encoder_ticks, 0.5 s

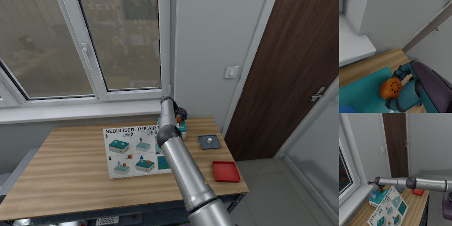R joints -17 82 -47 29 11 63 74, 796 -18 977, 0 0 -100, 41 -91 0, 43, tips 15 11 125, 24 71 126, 6 67 126, -10 40 66, -22 39 59. Torso joints 798. Base. Camera 29 145 1694, 76 -9 -64, -11 -99 0
1853,2984,1518,2379,2172,2765,2893,43,15,11,125,24,71,126,6,67,126,-10,40,66,-22,39,59,798,0,0,2048

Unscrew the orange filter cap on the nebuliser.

1837,2952,1538,2456,2171,2672,2805,25,16,35,121,23,59,123,6,59,122,-10,40,61,-21,40,56,798,0,0,2048
